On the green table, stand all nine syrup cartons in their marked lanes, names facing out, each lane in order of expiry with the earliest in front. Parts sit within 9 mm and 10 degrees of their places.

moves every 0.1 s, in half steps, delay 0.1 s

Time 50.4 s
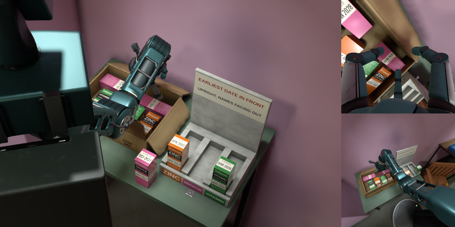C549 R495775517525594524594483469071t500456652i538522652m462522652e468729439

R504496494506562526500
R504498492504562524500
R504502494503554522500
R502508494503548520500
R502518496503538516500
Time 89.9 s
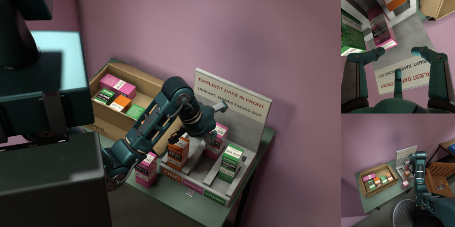C549 R536752466547563562492433574069t500457653i538522652m463521652e465743409

R466500538537552512500
R470498536533548514500
R474496530529542514500
R469510522523540515500
R463524514519540517500
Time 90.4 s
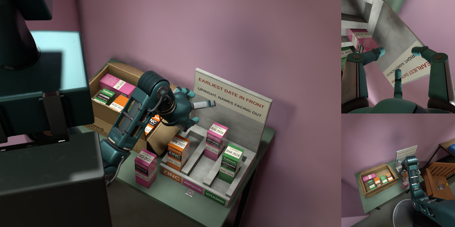C549 R528752475567551554528415545070t500457653i538522652m463521652e458744410

R457530515521544521500
R453530519520550525500
R452530523520554529500
R454526527520556531500
R454524527520558533500
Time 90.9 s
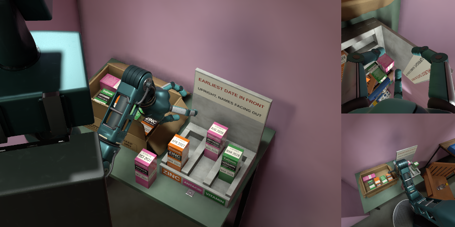C549 R516760480574559531560420509070t500457653i538522652m463521652e456744414

R452522527520558533500
R452520525520558533500
R452520525518558533500
R452520525518558533500
R450520525518558533500
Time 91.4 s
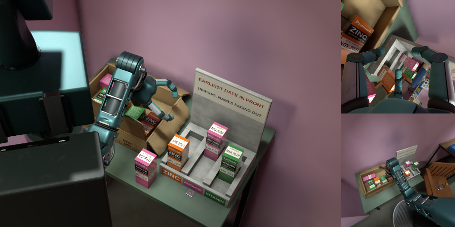C549 R503766486563577505572444460070t500457653i538522652m463521652e456741423

R452518523520558533500
R452518523520556533500
R452520525518556533500
R452520525518558533500
R452520523518558533500
